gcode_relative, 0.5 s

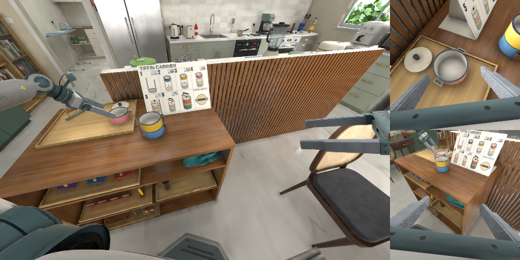R 465 -238 253, 31 78 -54, 88 -46 -16, 128. L 597 624 98, 54 -30 -79, -47 -88 1, 128. Base. Camera 134 20 517, 70 16 -69, 23 -97 0

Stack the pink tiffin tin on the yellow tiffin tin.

T2 G91 G1 X1.5 Y1.1 Z-0.6 A0.2 B-0.1 C-0.3 S127.9
